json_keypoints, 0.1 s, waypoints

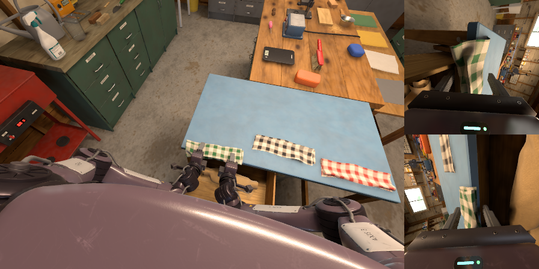R 441 -33 888, 86 -1 -50, -50 0 -86, 53. L 454 116 874, 87 -1 -50, 50 0 87, 78. Base. Camera 120 19 1618, 50 14 -86, 27 -96 0
{"right": {"points": [337.8, -32.4, 948.3, 459.8, -33.3, 919.1, 423.1, -33.0, 856.4]}, "left": {"points": [350.1, 116.4, 934.4, 478.6, 115.8, 917.0, 429.4, 115.7, 831.8]}, "base": [0.0, 0.0, 0.000]}

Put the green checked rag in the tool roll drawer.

{"right": {"points": [340.4, -33.1, 948.8, 462.2, -33.3, 919.0, 425.3, -33.3, 856.5]}, "left": {"points": [354.4, 115.0, 935.1, 482.9, 115.2, 916.8, 433.0, 115.0, 831.9]}}
